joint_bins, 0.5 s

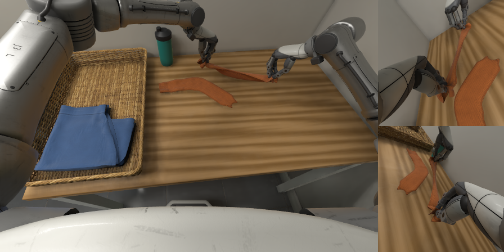R joints 32 55 -17 105 72 -76 -9, 653 -349 901, 0 0 -100, 73 68 0, 0, tips 18 46 132, 25 61 135, 6 60 135, -11 56 131. L joints 92 25 -93 67 111 -37 -15, 759 -77 901, 0 0 -100, -39 92 0, 0, tips 17 -41 136, 24 -55 136, 7 -54 136, -11 -52 131. Torso joints 677. Base. Head 0 58. Camera 125 -3 1361, 52 0 -85, 0 -100 0

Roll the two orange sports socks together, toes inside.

150 112 112 123 117 124 140 0 128 128 128 128 128 128 128 128 128 128 128 128 128 153 127 146 130 128 126 0 128 128 128 128 128 128 128 128 128 128 128 128 128 128 128 128 128 128
